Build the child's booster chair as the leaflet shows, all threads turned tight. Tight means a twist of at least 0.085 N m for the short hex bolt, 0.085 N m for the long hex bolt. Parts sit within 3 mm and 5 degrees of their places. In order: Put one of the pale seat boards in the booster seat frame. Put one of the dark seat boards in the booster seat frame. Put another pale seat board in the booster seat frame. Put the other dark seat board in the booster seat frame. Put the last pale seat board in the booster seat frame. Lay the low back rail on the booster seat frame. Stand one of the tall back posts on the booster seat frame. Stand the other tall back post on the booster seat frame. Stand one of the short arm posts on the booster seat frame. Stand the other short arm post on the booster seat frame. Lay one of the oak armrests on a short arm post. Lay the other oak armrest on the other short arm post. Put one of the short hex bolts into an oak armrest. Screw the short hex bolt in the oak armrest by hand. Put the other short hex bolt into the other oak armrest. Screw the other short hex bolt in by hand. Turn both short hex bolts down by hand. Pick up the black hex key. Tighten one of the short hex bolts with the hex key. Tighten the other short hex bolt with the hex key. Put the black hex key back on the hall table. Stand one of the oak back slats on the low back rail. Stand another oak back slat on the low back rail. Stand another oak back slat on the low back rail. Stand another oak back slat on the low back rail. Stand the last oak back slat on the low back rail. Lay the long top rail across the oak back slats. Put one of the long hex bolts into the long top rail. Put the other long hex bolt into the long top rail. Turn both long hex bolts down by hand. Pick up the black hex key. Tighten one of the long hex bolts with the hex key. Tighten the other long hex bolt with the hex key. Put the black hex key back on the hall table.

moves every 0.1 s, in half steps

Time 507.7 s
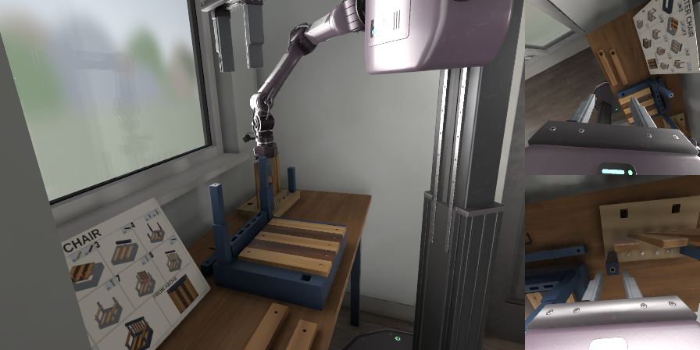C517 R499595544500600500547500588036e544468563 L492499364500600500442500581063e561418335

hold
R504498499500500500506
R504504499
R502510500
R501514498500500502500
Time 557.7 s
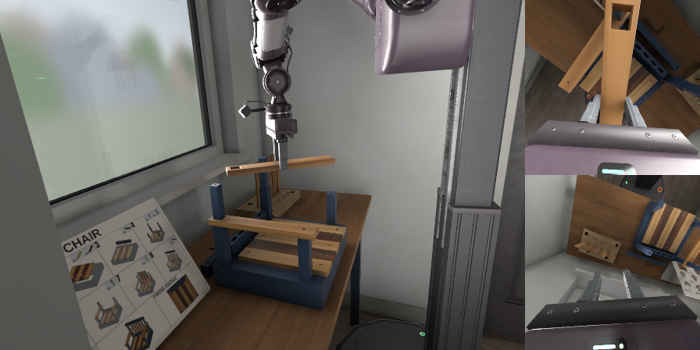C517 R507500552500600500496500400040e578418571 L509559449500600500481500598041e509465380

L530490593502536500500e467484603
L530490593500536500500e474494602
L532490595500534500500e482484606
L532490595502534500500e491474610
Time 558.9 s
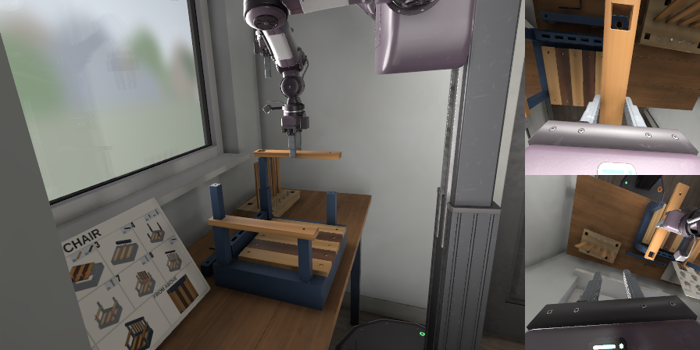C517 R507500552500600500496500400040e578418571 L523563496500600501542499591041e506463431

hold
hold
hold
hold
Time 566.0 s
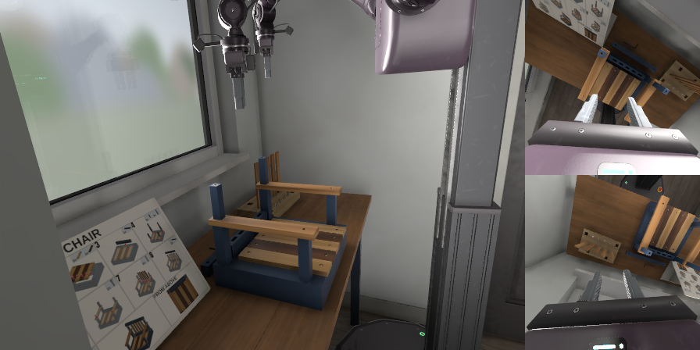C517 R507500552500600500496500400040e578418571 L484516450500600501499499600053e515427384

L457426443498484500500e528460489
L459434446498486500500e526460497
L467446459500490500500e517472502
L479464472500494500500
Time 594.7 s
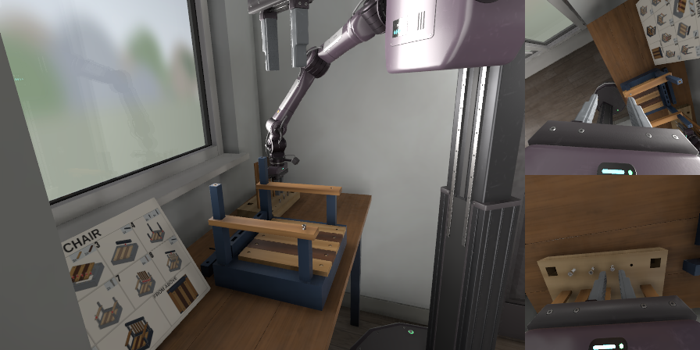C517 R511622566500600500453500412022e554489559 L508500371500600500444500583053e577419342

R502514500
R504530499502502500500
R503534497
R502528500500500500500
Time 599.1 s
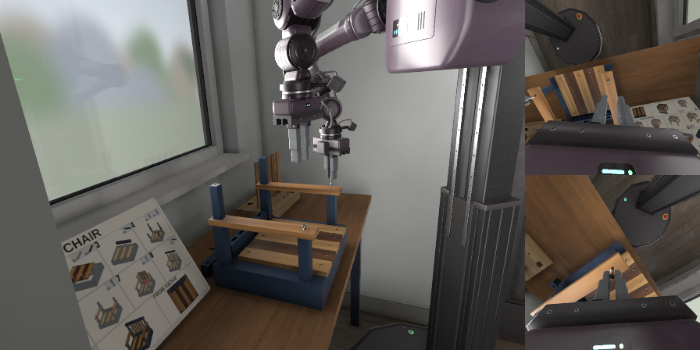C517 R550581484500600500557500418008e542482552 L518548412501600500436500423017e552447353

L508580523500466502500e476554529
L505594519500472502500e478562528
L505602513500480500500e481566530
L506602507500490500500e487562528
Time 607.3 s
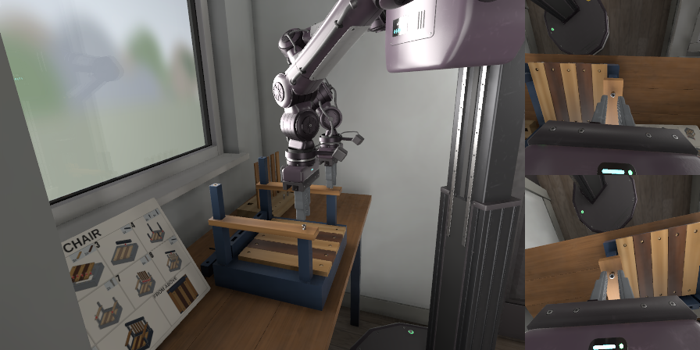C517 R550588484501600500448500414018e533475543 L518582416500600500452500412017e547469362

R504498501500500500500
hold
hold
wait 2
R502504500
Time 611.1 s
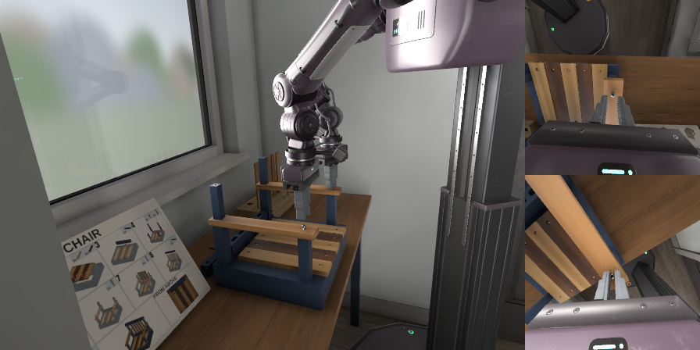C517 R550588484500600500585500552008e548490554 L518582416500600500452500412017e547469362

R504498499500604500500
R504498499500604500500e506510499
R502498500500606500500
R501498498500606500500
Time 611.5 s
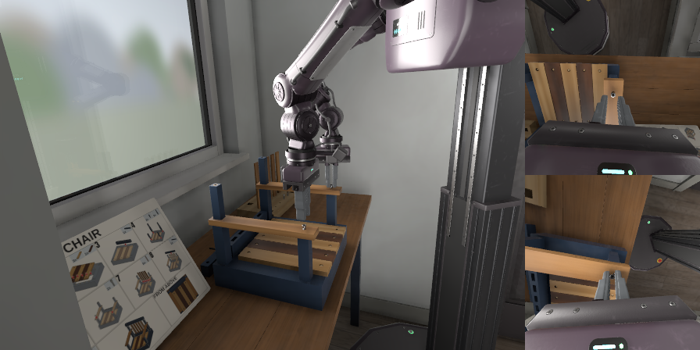C517 R550588484500600500597500474008e551493554 L518582416500600500452500412017e547469362

R501498498500604500500
R501498498500604500500
R502498500500606500500e506508499
R504498499500598500500
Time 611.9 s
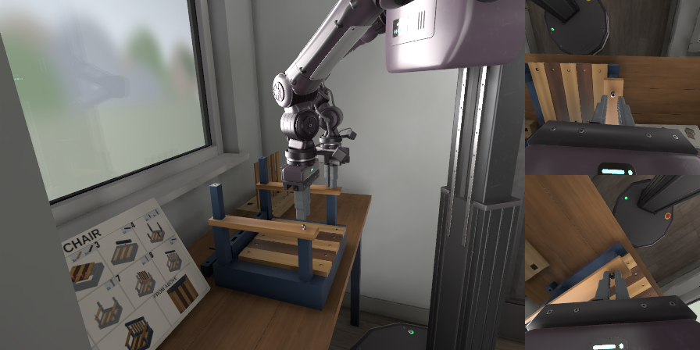C517 R550588484500600500548500412008e553495555 L518582416500600500452500412017e547469362

R504498499500576500500
R502498500500550500500
R502498500500524500500
hold
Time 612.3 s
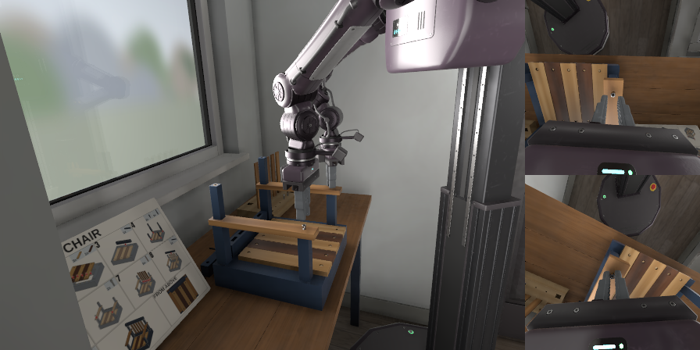C517 R550588484500600500509500400008e555497555 L518582416500600500453500412017e547469362

hold
R501498498500500502510
hold
hold
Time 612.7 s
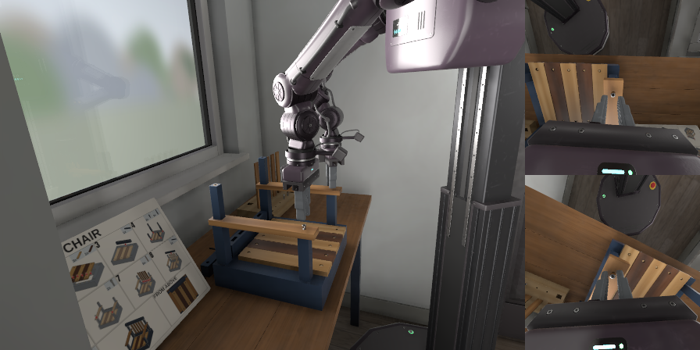C517 R550588484500600500509500400018e555497555 L518582416500600500452500412017e547469362

hold
hold
R504500499500490500500 L503508497
R504502499500478500500 L503522497
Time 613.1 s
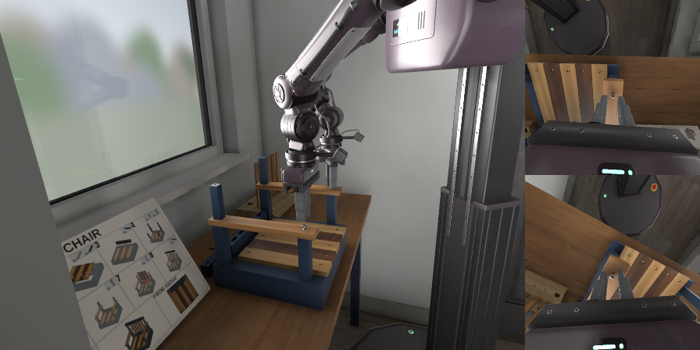C517 R550588484500600500512500401018e555497555 L518582416500600500452500412017e547470362

R502500500500466500500 L503528497
R502498500500456500500 L503526497
R502498500500434500500 L501514498500488500500
R502500500500412500500e483488492 L502504500500470500500
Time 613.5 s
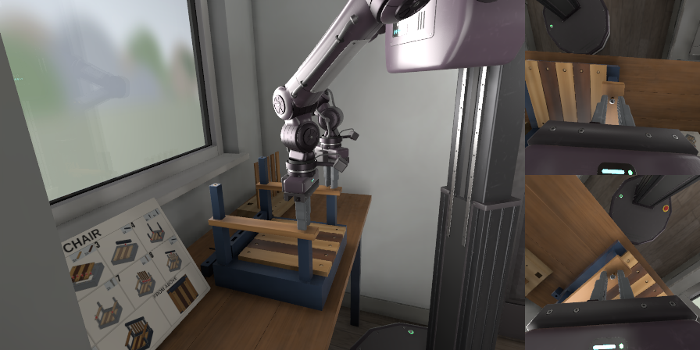C517 R550588484500600500547500412018e554496555 L519588415500600500456500410017e547473363

R502500500500402500500 L502498500500452502500
R501498498500400500500 L502498500500438500500e507516494
R504498499500398502500 L504500499500440500500
R504498499500398502500 L502498500500454500500
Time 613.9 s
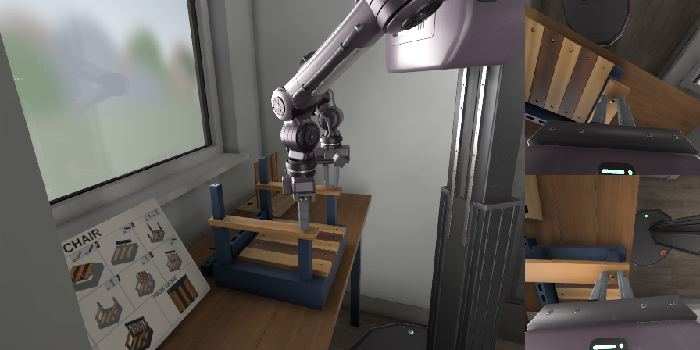C517 R550589484500600500598500478018e551493554 L519588415500600500500500400017e549477362

R502500500500400500500 L504498499500476500500
R501498498500400500500e482486492 L501498498500492500500
R502498500500398500500
R502498500500398500500
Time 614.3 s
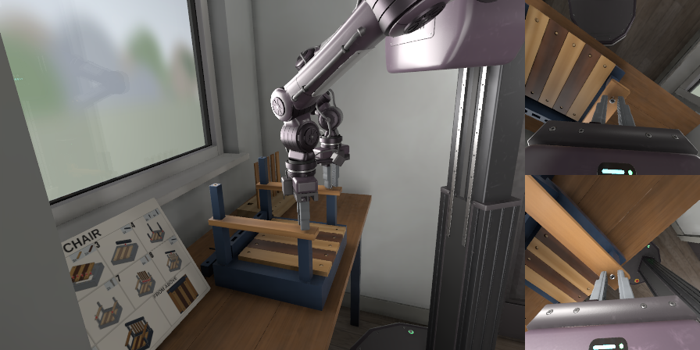C517 R550588484500600500585500553018e548490554 L518588415501600500507500400017e549478361

R502500500500400502500
R502500500500400502500
R502498500500398500500e483486490
R501498498500398500500
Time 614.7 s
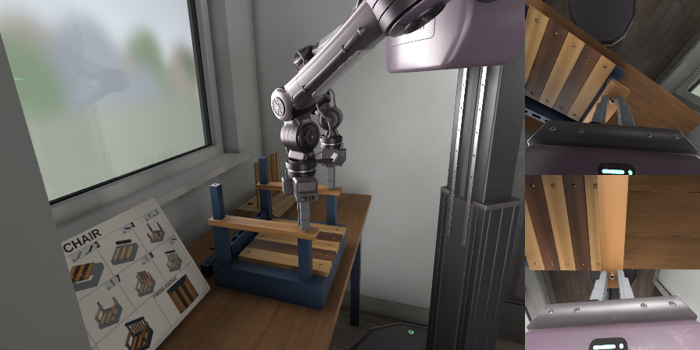C517 R550588484500600500523500597018e545488552 L519588415501600500507500400017e549478361

R502498500500400500500
R502500500500400500500
R504500499500398500500e482484488
R504498499500398500500
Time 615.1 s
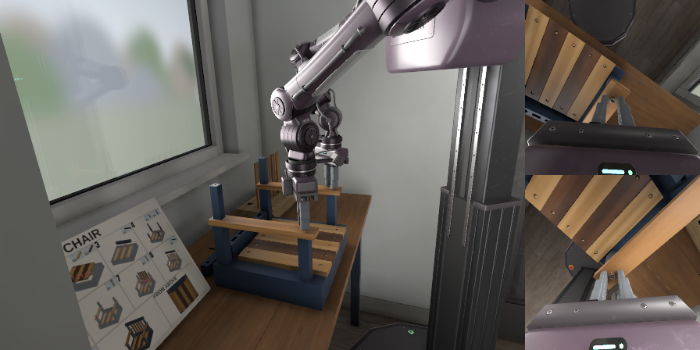C517 R550589484500600500448500586018e542485551 L518588415500600500507500400017e549478361

R502498500500400500500
R502498500500400500500
R502498500500398500500
R501500498500398500500e481482484
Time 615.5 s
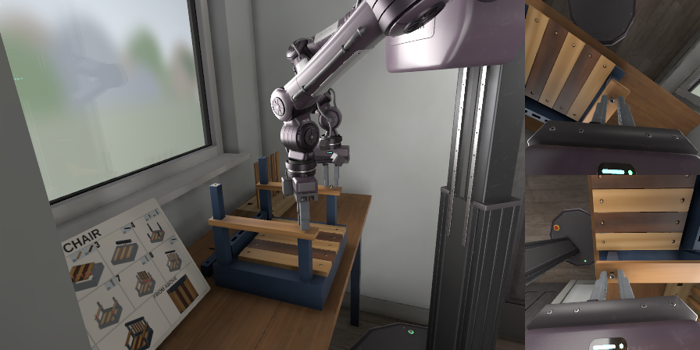C517 R550588484501600500403501525018e539482549 L518588415501600500507500400017e549478361

R503500497500400500500
R502498500500400500500
R502498500500398500500
R502498500500400500500
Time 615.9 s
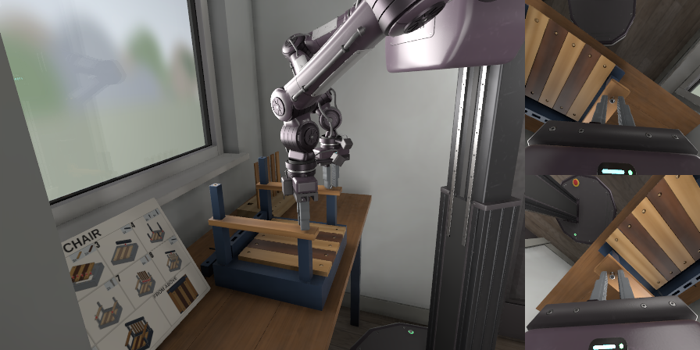C517 R550589484500600500413501450018e536478546 L518588415501600500507500400017e549478361

R504498499500416500500e483482484
R504500499500438500500
R502500500500466500500
R502498500500488500500
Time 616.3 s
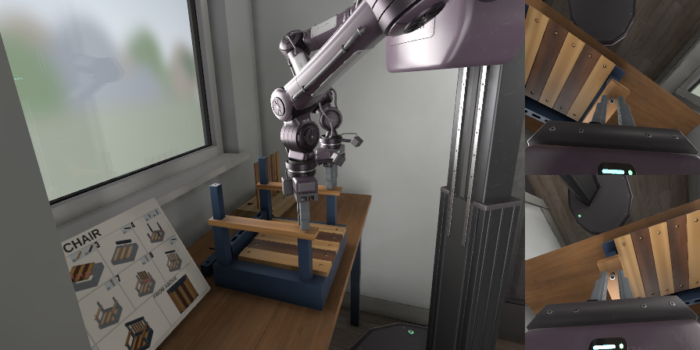C517 R550589484500600500439500421018e533476543 L518588415501600500507500400017e549478361

hold
hold
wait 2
L502500500
L502502500
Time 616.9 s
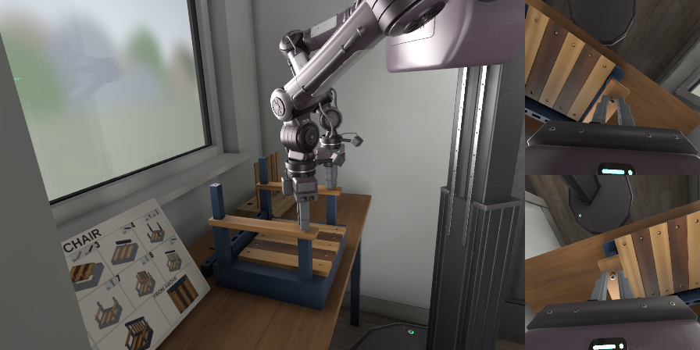C517 R550588484500600500439501421018e533476543 L518588415501600500507500400017e549478361

hold
L504500499
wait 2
R502500500500500500482 L502500500500500502482
hold
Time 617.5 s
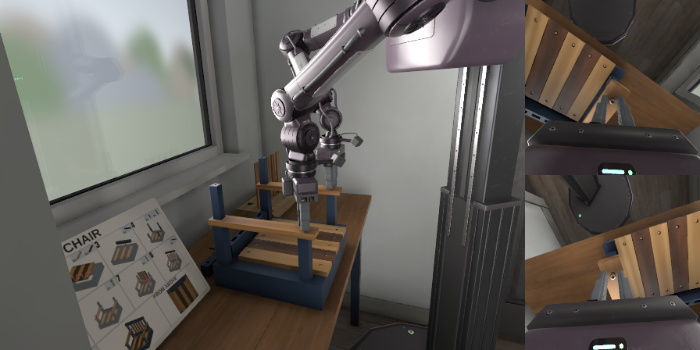C517 R550589484501600500439501421018e533476543 L518588415500600500507500400017e549478361

hold
hold
R502498500
hold
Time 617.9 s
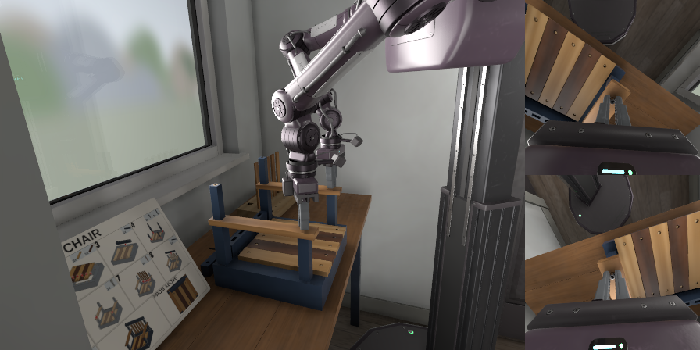C517 R550589484501600500439501421009e533476543 L518588415500600500507500400009e549478361

R502498500500508500500 L504498499500508500500
R502498500500528500500 L504498499500528500500
R502498500500554500500 L502498500500554500500e489482513
R501498498500582502500 L502498500500582500500
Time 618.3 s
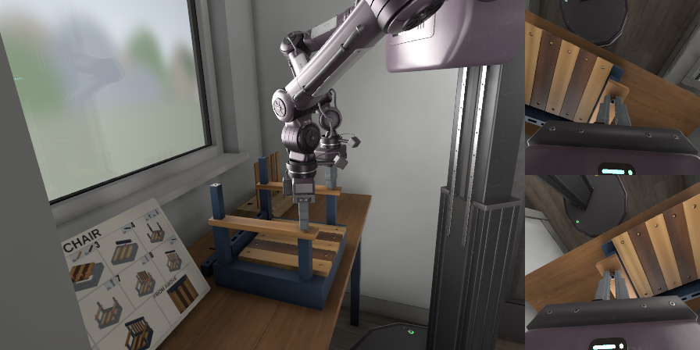C517 R550589484501600500423501436009e534477545 L518588415500600500485500401009e548476362

R502498500500598502500 L502498500500598500500
R502498500500604500500 L504498499500602500500
R502498500500606500500e513512511 L504498499500604500500e493486512
R502498500500606502500 L502498500500606500500e497498505
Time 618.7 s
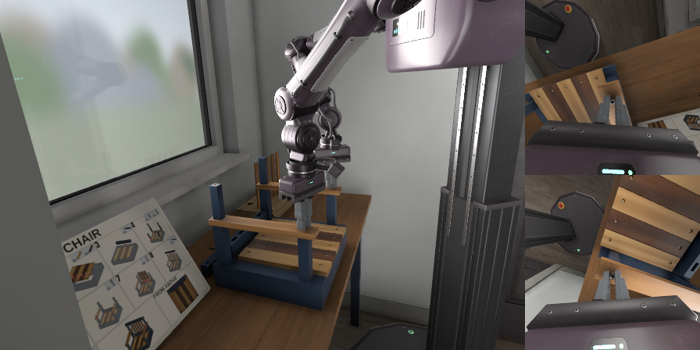C517 R550589484501600500400501509009e538481548 L519588416500600500420500440009e546471365

R501498498500604502500 L501498498500606500500e499500504
R501498498500604500500 L501498498500604500500e497498505
R501498498500606500500 L501498498500604500500e499500504
R502498500500606500500 L504498499500606500500e500502500
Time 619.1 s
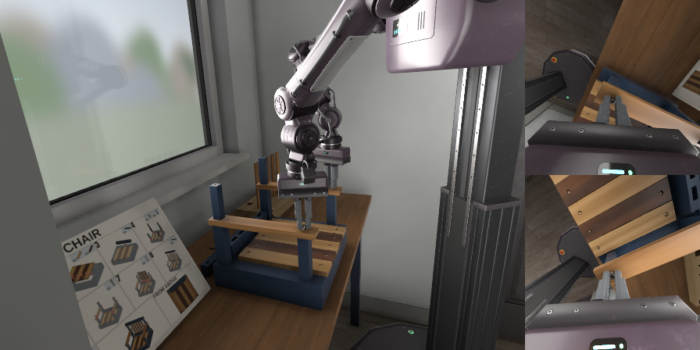C517 R550589484501600500430501571009e541484550 L518588415500600500400500506009e546471365

R502498500500606500500 L504498499500606502500e502504500
R504498499500604502500 L502498500500604502500e500502502
R503498497500604502500 L501498498500604500500e499500504
R502498500500606500500 L501498498500604500500e499500502
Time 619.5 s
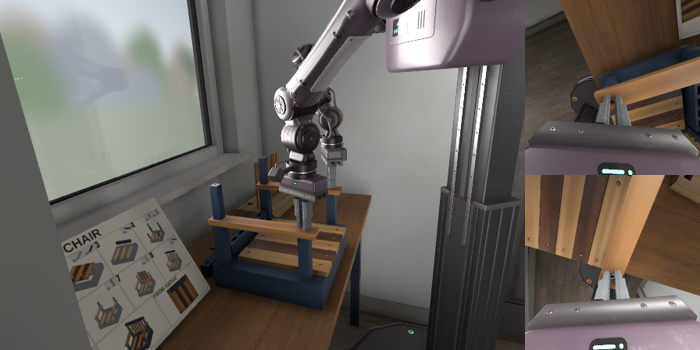C517 R550589484500600499503501600009e545487552 L519589416500600500435500576009e546471365

R502498500500606500500 L502498500500606502500e499498502
R502498500500606500500 L502498500500606502500e499500502
R502498500500606500500 L502496500500604500500e500504502
R502498500500604500500 L502496500500604500500e500502500
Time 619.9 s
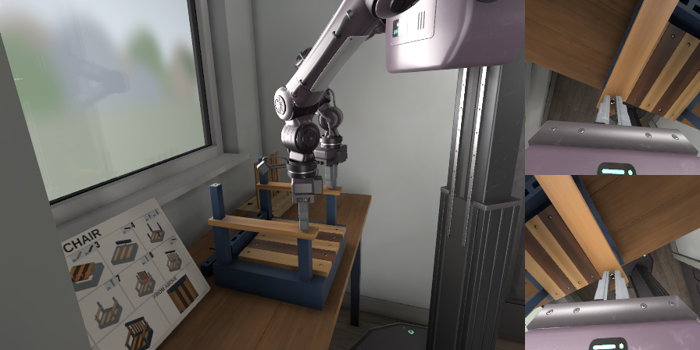C517 R550589484500600500581501559009e548490554 L519588416500600500520500598009e546471365

R501498498500604500500 L502498500500604500500e499496504
R501498498500606500500 L504498499500606500500e499496502
R502498500500606500500 L502498500500606500500e502502500
R504498499500604500500 L502500500500606500500e500504502
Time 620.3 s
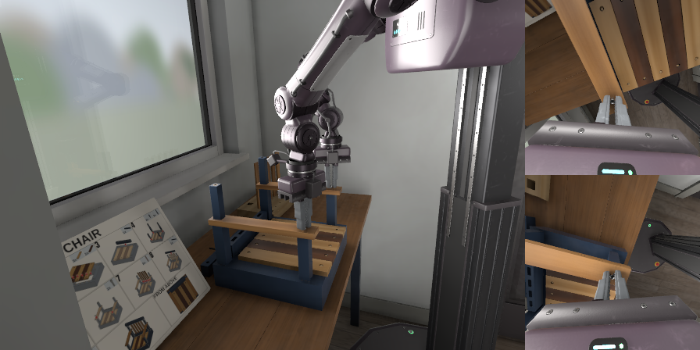C517 R550589484500600500600500493009e551493554 L519588416500600500579500562009e546471365

R504498499500606500500 L502498500502604500500e499498502
R504498499500606500500 L503498497502604500500e501500498
R502498500500596500500 L504498499500606502500
R501498498500576500500 L504498499500604502500
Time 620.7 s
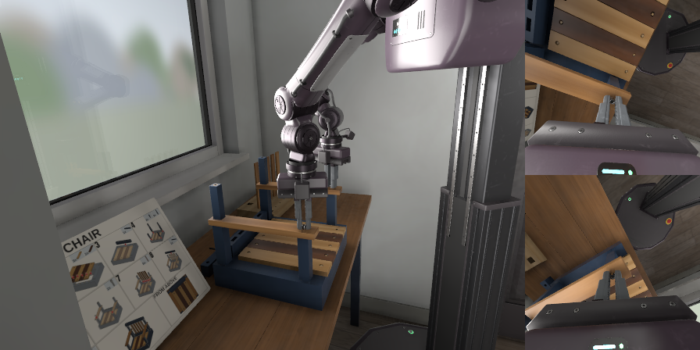C517 R550589484500600500558500418009e553495555 L519589415500600500597500476009e545470366

R501498498500552500500 L502496500500596500500
R502498500500524500500 L502496500500576500500
L502498500500552500500
L501498498500524500500
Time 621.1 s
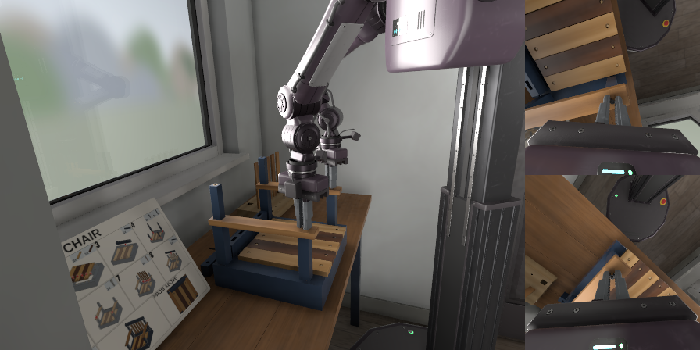C517 R550589484500600500537500407009e554496555 L519588416500600500568500427009e543465370

hold
hold
hold
R502498500500500500510 L504498499500500500510
L504498499500500500509
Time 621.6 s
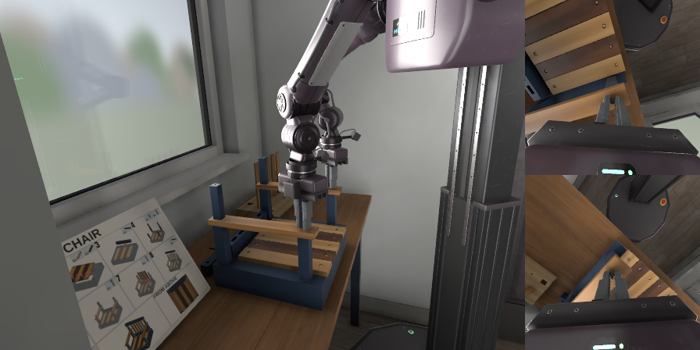C517 R550589484500600500537500407009e554496555 L518588415500600500566500425009e543465370

hold
hold
hold
hold
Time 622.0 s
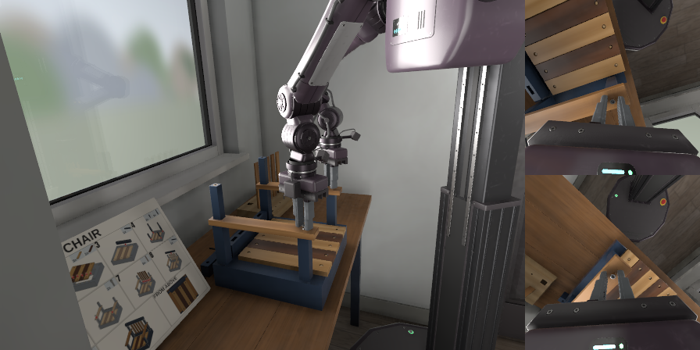C517 R550588484500600500537500407019e554496555 L519588416500600500566500425018e543464370

R503500497500496500500 L502500500500496500500
R503500497500486500500 L502500500500486500500
R502500500500474502500 L502500500500474500500
R502500500500460502500 L501500498500460500500
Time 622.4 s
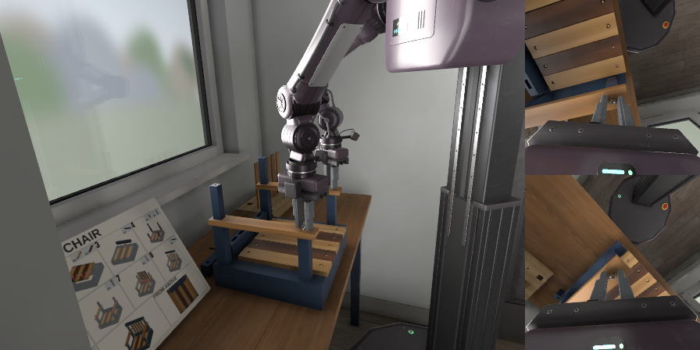C517 R550589484500600500547500412019e554496555 L519589416501600500574499433018e544466369

R501498498500444500500 L501498498500442502500
R503498497500420500500e482488494 L504498499500418502500
R502498500500404500500 L504500499500402500500
R502498500500398500500 L503500497500398500500
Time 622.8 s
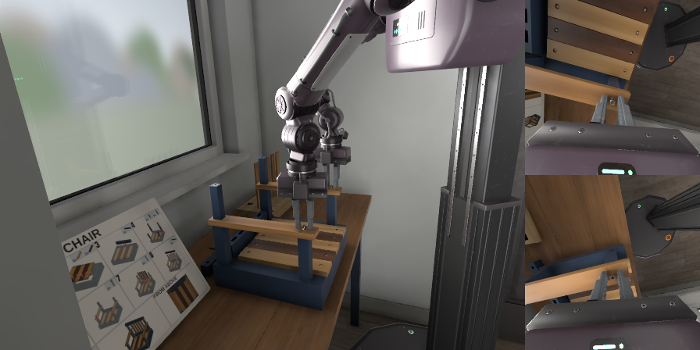C517 R550589484500600500582500443019e551493554 L519588416500600500597500476018e546471365

R501498498500398500500 L502498500500396500500
R504500499500398502500 L502498500500394500500
R502500500500396502500 L502500500500396500500
R502498500500396500500e482484492 L502500500500396500500
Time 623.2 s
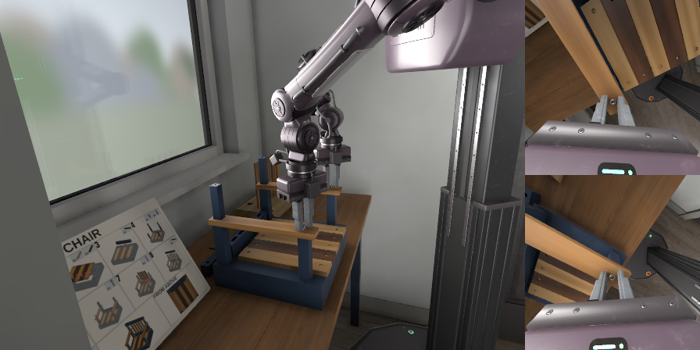C517 R550589484500600500596500528019e549492554 L519589415500600500579500561018e549479361

R501498498500398500500 L502498500500396500500
R502498500500398500500 L501498498500396500500
R504500499500398500500 L503500497500394500500
R504500499500398500500 L504500499498396500500
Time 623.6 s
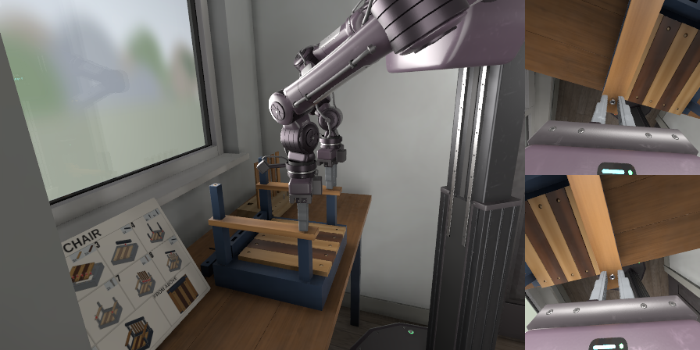C517 R550589484500600500548500588019e546489553 L518589415501600500511500599018e553485359

R502498500500396502500 L502498500498396500500
R502498500500396502500e481484490 L502498501500396502500
R502500500500398500500 L502500500500394502500
R501498498500398500500 L502500500500396500500
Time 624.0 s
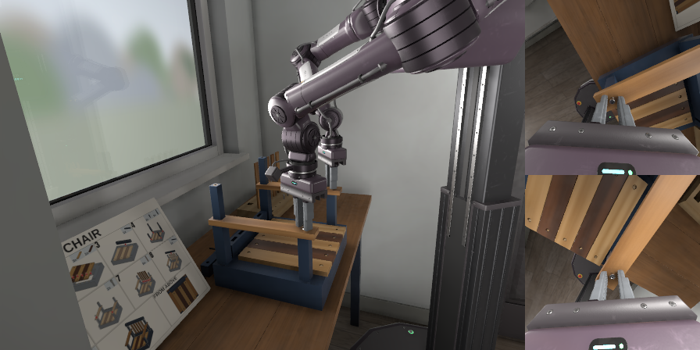C517 R550589484500600500471500596019e543486551 L519589416500600500436500577018e557492358

R502498500500396500500 L502498500500396500500
R502498500500396500500 L504498499500394500500
R502500500500398500500e480482487 L504498499500394500500e509518504
R504500499500398500500 L502500500500396500500
